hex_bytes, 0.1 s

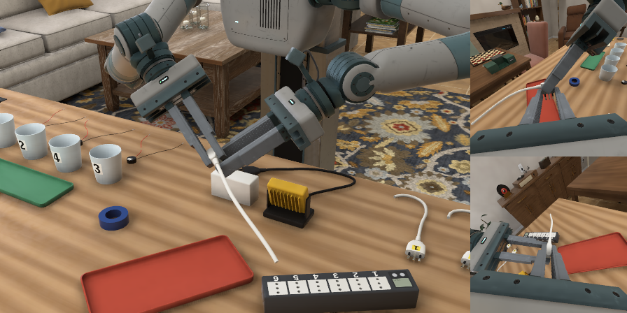R -42 409 753, 52 61 -60, -84 50 -21, 12. L -28 423 755, -84 50 -21, -24 0 97, 31. Camera 605, -1 48 88, 100 1 0

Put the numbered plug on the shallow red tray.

8008008008057F67FAFFF800800800800800800FFF
